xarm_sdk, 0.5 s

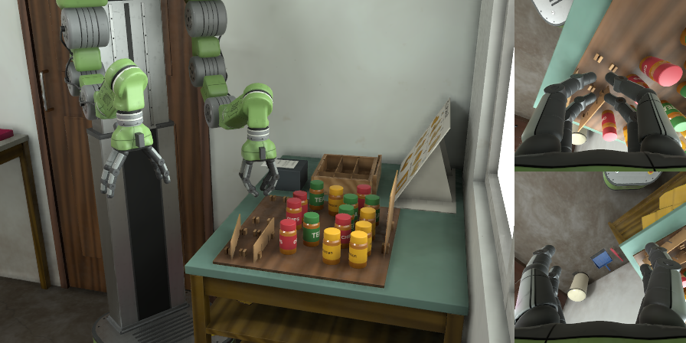R 462 -261 1021, 0 0 -100, 0 100 0, 126, tips 18 -74 147, 18 74 147, -18 74 147, -18 -74 147. L 483 96 923, -1 1 -100, 39 92 0, 12, tips 19 14 147, 18 -13 146, -18 -14 147, -18 14 147. Base. Camera 1670 -800 1502, -75 57 -33, 60 80 -2
right.set_servo_cartesian([461.7, -260.9, 1021.1, -179.9, 0.0, 180.0])
right.set_gripper_position(850)
right.move_thumb(18.4, -73.8, 146.7)
right.move_index(18.4, 73.7, 146.7)
right.move_middle(-18.4, 73.7, 146.7)
right.move_ring(-18.4, -73.7, 146.7)
left.set_servo_cartesian([482.7, 96.0, 922.9, 179.9, -0.6, 157.1])
left.set_gripper_position(79)
left.move_thumb(18.5, 14.3, 146.9)
left.move_index(18.4, -13.4, 146.1)
left.move_middle(-18.4, -14.0, 147.0)
left.move_ring(-18.4, 14.2, 147.0)
base.move(0.0, 0.0, 0.0)

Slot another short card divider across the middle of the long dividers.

right.set_servo_cartesian([461.9, -261.5, 1020.8, -180.0, 0.0, 180.0])
left.set_servo_cartesian([505.5, 3.0, 912.0, 179.8, -0.4, 139.1])
left.move_thumb(18.5, 13.9, 146.5)
left.move_index(18.4, -13.0, 146.1)
left.move_middle(-18.4, -13.8, 147.0)
left.move_ring(-18.4, 14.1, 147.0)
